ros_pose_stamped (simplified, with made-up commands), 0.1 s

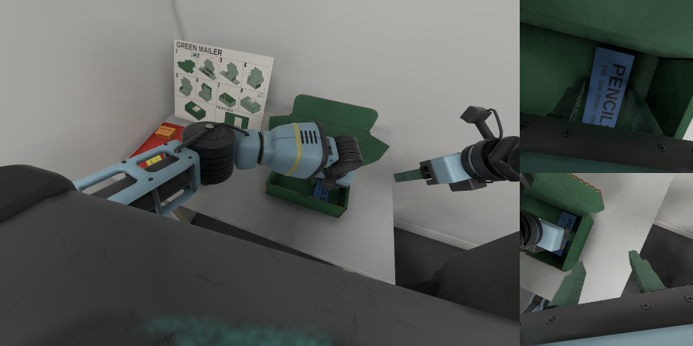R 492 -259 202, 38 21 -90, 50 -87 1, 60. L 529 -96 22, 20 -2 -98, -9 -100 0, 57. Base. Head 16 55. Camera 151 20 564, 55 16 -82, 28 -96 0
right_pose: {position: {x: 0.4918, y: -0.2593, z: 0.2019}, orientation: {x: -0.941, y: -0.254, z: -0.217, w: 0.053}}
right_gripper: {position: 0.0601}
left_pose: {position: {x: 0.5289, y: -0.0957, z: 0.0216}, orientation: {x: 0.994, y: -0.045, z: 0.103, w: 0.005}}
left_gripper: {position: 0.0571}
base: {forward: 0.0000, left: 0.0000, turn_left: 0.000}
head: {pan: 0.280, tilt: 0.959}

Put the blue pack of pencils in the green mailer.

right_pose: {position: {x: 0.4916, y: -0.2592, z: 0.2021}, orientation: {x: -0.941, y: -0.254, z: -0.217, w: 0.053}}
left_pose: {position: {x: 0.5292, y: -0.0959, z: 0.0219}, orientation: {x: 0.994, y: -0.045, z: 0.104, w: 0.005}}
base: {forward: 0.0000, left: -0.0001, turn_left: 0.000}
